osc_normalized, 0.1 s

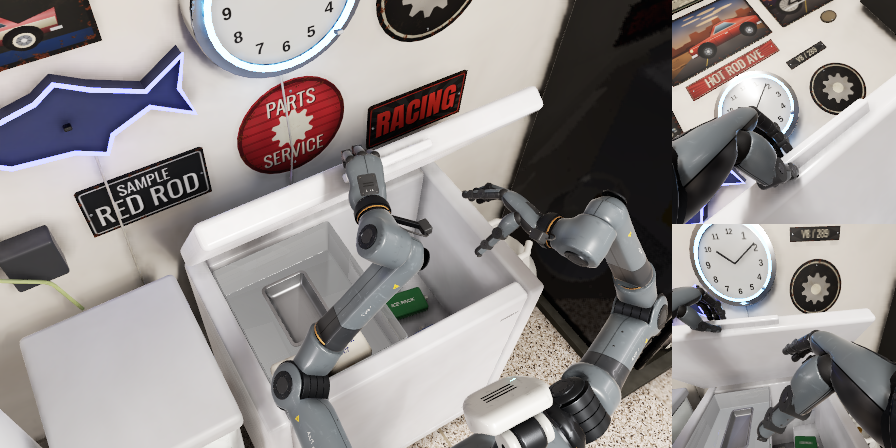R 440 -230 604, 44 56 -70, 88 -42 23, 96, tips 17 -13 122, 29 106 123, 6 107 125, -18 107 121. L 621 -78 667, 71 -24 -66, -63 20 -75, 15, tips 18 -26 124, 25 -58 124, 6 -57 123, -14 -57 120. Camera -89 385 1599, 53 -30 -80, -49 -87 0

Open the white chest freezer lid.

[0.000, 0.000, 0.000, 0.000, 0.000, 0.000, -1.00, 0.000, 0.000, 0.000, 0.000, 0.000, 0.000, 0.000, 0.000, 0.000, 0.000, 0.000, 0.000, 0.116, -0.001, 0.079, 0.007, 0.043, -0.011, 0.99, 0.000, 0.000, 0.000, 0.000, 0.000, 0.000, 0.000, 0.000, 0.000, 0.000, 0.000, 0.000]
